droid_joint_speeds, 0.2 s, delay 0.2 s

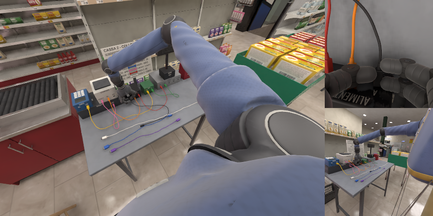R joints 94 27 -121 84 -69 -4 60, 862 -247 36, 7 -20 -98, 5 98 -19, 4, tips 0 -15 158, 15 11 158, -15 13 160. Torso joints 852. Base. Head -36 50. Camera 120 -51 783, 52 -38 -77, -59 -81 0

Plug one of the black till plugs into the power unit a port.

[0.02, 0.01, 0.01, 0.04, -0.02, 0.00, 0.02, 0.74, 0.000, -0.014, 0.004, 0.000, 0.039, 0.002, 0.000, 0.026, 0.000, 0.000, 0.000, 0.000, 0.00, 0.00, 0.00]
